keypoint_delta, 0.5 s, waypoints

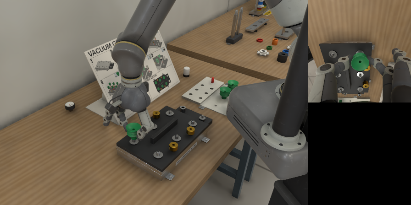R -63 604 731, 0 100 0, -74 0 67, 36, tips 0 -30 175, 30 100 175, 0 29 177, -30 97 175. Base. Camera 1510, 0 56 83, 100 0 0

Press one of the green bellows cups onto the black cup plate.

R500513500489499510511499490t500538482i500496501m500443467r500498501 B500500500
